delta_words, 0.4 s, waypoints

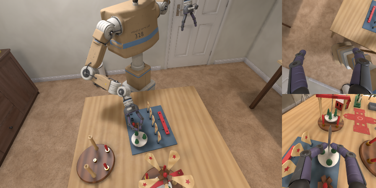R -42 764 466, 35 57 -74, -90 0 -43, 7, tips 0 -12 146, 0 12 147. L 360 461 1171, 17 94 -30, -83 -3 -56, 126, tips 0 75 146, 0 -74 147. Base. Camera 920, -2 71 70, 100 3 0

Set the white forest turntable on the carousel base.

R right 0 close 7t500506498i500490497 L right 0 B500500500
